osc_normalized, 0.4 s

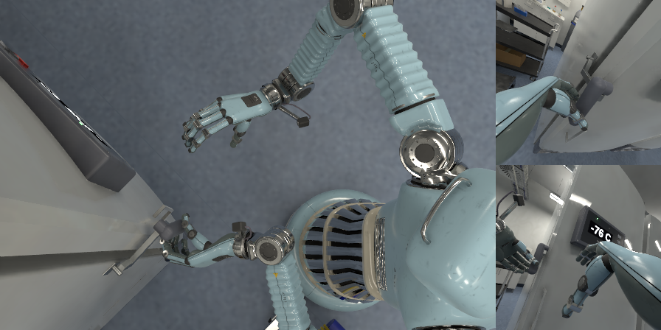R 460 -250 1061, 48 59 -65, 71 17 68, 108, tips 16 23 126, 25 155 127, 7 155 127, -11 156 122, -28 156 103. L 540 -53 1051, 53 -75 -39, -71 -65 28, 38, tips 15 -60 128, 25 -113 127, 7 -114 127, -11 -114 122, -28 -112 106. Camera 382 -19 2281, 0 -15 -99, -100 -1 0

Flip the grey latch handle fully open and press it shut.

[-0.006, -0.008, 0.003, 0.000, 0.000, 0.001, -1.00, 0.000, 0.000, 0.000, 0.000, 0.000, 0.000, 0.000, 0.000, 0.000, 0.000, 0.000, 0.000, 0.000, 0.000, 0.000, 0.037, 0.037, 0.027, -0.162, 0.157, -0.037, 0.55, 0.000, 0.000, 0.000, 0.000, 0.000, 0.000, 0.000, 0.000, 0.000, 0.000, 0.000, 0.000, 0.000, 0.000, 0.000]
